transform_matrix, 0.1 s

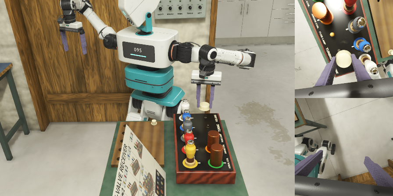R 254 -359 1145, 0 0 -100, 0 -100 0, 128. L 291 441 1006, 0 -1 -100, 27 -96 0, 45. Base. Camera 1426 815 1724, -74 -45 -50, -49 87 -5
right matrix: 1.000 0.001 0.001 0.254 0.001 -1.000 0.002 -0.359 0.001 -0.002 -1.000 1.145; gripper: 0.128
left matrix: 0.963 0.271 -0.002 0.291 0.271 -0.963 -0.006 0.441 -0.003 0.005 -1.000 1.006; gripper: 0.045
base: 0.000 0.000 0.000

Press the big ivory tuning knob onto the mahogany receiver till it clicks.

right matrix: 1.000 0.001 0.000 0.254 0.001 -1.000 0.000 -0.359 0.000 0.000 -1.000 1.145
left matrix: 0.958 0.287 -0.001 0.286 0.287 -0.958 0.003 0.462 0.000 -0.003 -1.000 0.963; gripper: 0.035
